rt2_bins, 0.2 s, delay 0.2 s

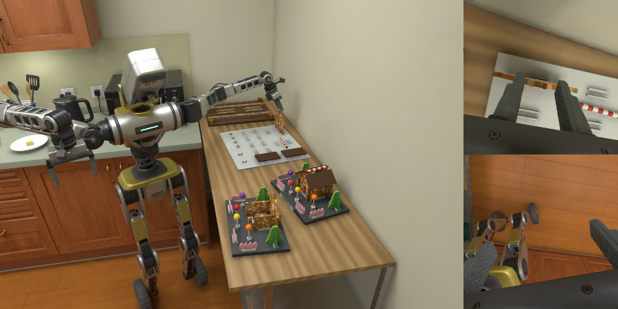R 288 -319 301, 0 0 -100, 0 -100 0, 110. L -57 824 164, 12 42 -90, 96 -28 0, 36. Base. Camera 1355 -323 914, -75 43 -51, 51 86 -3

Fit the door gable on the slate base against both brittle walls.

0 128 128 128 128 128 128 0 128 128 120 128 128 128 171 128 128 128
